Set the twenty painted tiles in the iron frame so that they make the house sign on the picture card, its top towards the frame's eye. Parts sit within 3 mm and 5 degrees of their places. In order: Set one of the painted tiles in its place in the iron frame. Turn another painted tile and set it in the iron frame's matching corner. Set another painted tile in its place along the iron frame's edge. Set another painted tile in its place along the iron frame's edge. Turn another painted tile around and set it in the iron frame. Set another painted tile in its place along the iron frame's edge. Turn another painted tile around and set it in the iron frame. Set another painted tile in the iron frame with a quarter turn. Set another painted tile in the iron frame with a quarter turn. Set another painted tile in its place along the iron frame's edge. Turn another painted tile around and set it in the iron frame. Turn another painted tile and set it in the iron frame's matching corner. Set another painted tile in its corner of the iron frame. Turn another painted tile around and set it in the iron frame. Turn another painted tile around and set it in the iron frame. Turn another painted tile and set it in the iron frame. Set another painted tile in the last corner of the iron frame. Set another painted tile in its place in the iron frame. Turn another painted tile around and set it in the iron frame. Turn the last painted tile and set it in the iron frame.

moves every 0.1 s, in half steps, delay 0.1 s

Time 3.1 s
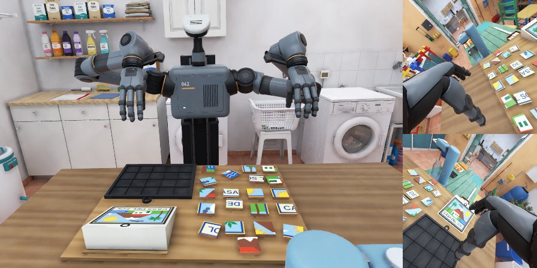C520 R449551451500600500505500400096t517487622i529606624m506607625r482607621e379527532 L572555459500600500495500600096t517513622i529394623m506393625r482393621e616559543

hold
B501500495
B504500482
L498500499 B508500464
R494502498 L495500496 B511499447
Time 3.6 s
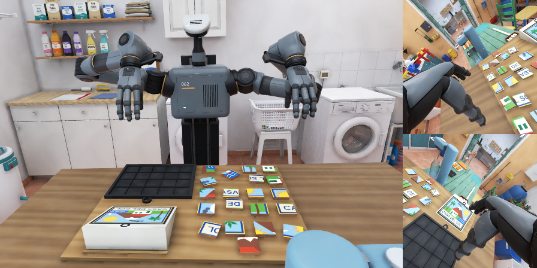C520 R444550452500600500501500400096t517487622i529606624m506607625r482607621e377527535 L567555454500600500500500600096t517513622i529394623m506393625r482393621e614559535

L491500495 B514499437
B515499433
B515499435
R502498504 B513499441
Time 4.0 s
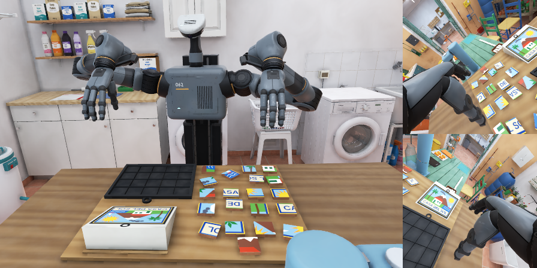C520 R416551457500600500481500402096t517487622i529606623m506607625r482607621e368526554 L537555436500600500519500598096t517513622i529394623m506393625r482393621e600559507

B511499453
B507500468
R503498500 L504500501 B503500486
R507498498 L507500501
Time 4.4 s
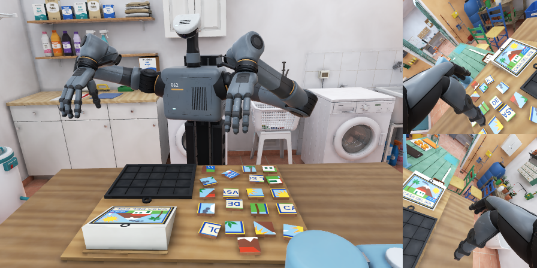C520 R402551463501600500471500404096t517487622i529606623m506607625r482607621e365526564 L520555429501600500530500595096t517513622i529394623m506393625r482393621e591559492

hold
hold
hold
hold
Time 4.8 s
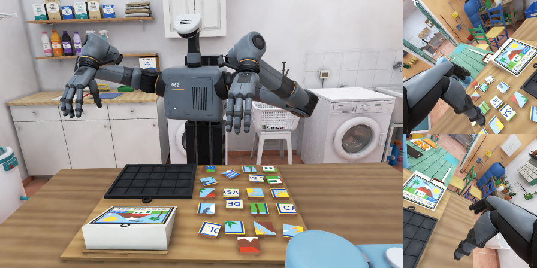C520 R404550463500600500471500404096t517487622i529606624m506607625r482607621e365527563 L522555429500600500529500596096t517513622i529394623m506393625r482393621e592559493

hold
hold
hold
R500496500 L500496500
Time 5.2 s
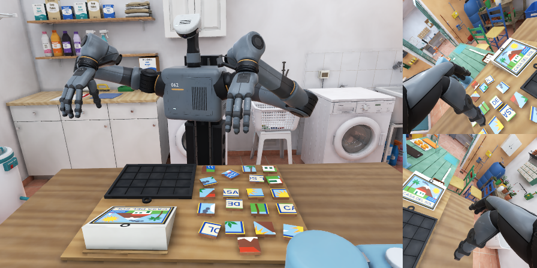C520 R404550463500600500471500404096t517487622i529606624m506607625r482607621e365527563 L522555429500600500529500596096t517513622i529394623m506393625r482393621e591559493

R500486500e500486500 L500486500e500486500
R500470500e500468500 L500470500e500470500
R500454500e500458500 L502454501e500456500
R500448503e501458498 L500448503e497454497
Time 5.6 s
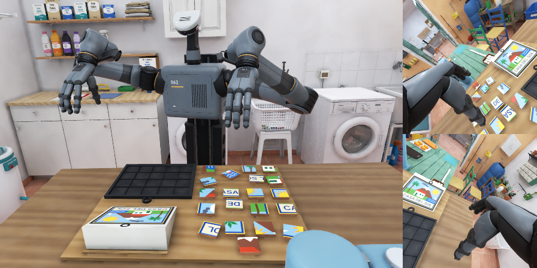C520 R403544463500600500471500404096t517487622i529606624m506607625r482607621e365521563 L522549429500600500529500596096t517513622i529394623m506393625r482393621e591553493

R502454501e500460500 L500454500e498458499
R500460500e500460500 L500462500e500460500
R498472499e499462502 L500472500e502466504
R500486500e499476502 L502486501e503480505
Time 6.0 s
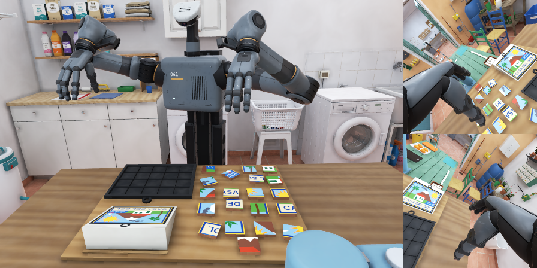C520 R403535463500600500471500404096t517487622i529606623m506607625r482607621e365512563 L522540429500600500529500596096t517513622i529394623m506393625r482393621e591545493

hold
hold
hold
hold
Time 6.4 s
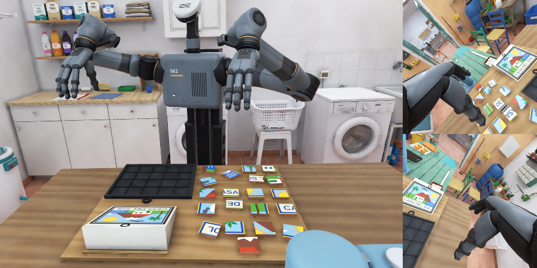C520 R404535463500600500471500404096t517487622i529606623m506607625r482607621e365511563 L522540429500600500529500596096t517513622i529394623m506393625r482393621e592544493

hold
Lr500502500
Lr502520501
Lr504551488
Lr505562459
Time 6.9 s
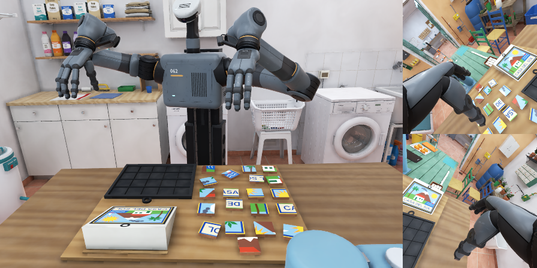C520 R404535463500600500471500404096t517487622i529606623m506607625r482607621e365511563 L522540429500600500529500596096t517513622i529394623m506393625r484418621e592544493

Lr503543450
R500500500
R499500502 L498500499
Lr500500494
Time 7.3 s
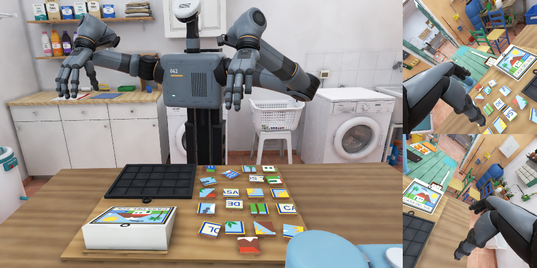C520 R403535463500600500471500404096t517487622i529606623m506607625r482607621e365511563 L522540429500600500529500596096t517513622i529394623m506393625r487461572e591544493

R500486497 Lt500497501i500502501m500503500r500499495
R502416489 L504510498500498500500t500492502i499508501m500508500
R505352483 L508524494t500488502i499511501m500512500
R509372484 L516546490500494500500t500490501i499511500m500512500
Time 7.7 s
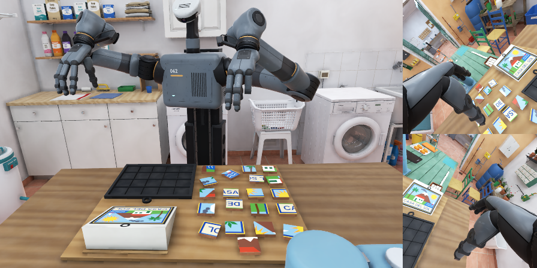C520 R403523462500600499471500404096t517487622i529606623m506607625r482607621e367508556 L522541429501600500528500596092t517508623i528400625m506399625r487460567e592545494

R509432489 L523568486500492500500t500489500i499511500m500512500
R503478497 L524590481500490500500t500491499i499511500m500512500
R497496500 L523606480500490500500t500491500i500505500m500505500
L523616480498490499500t500496500i500504500m500504500
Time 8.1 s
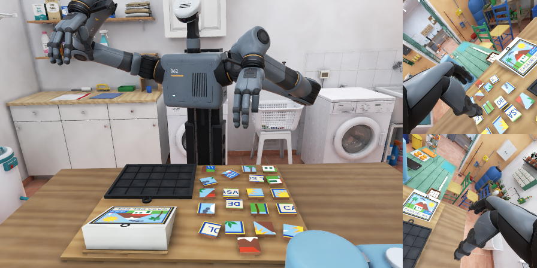C520 R405510460500600500471500404096t517487622i529606623m506607625r482607621e369506552 L527557425500600500522500597063t517494624i527414625m506414625r487460567e596552501

R497502500 L527620478498490499500t500498500i500501500
R500502500 L531620477500488500500t500495500i500504500m500504500r500499498
L530620478500488500500t499500500i500501500m500501500r500499500
L527612481497490500500t500496500i500503500m500502500r500500499
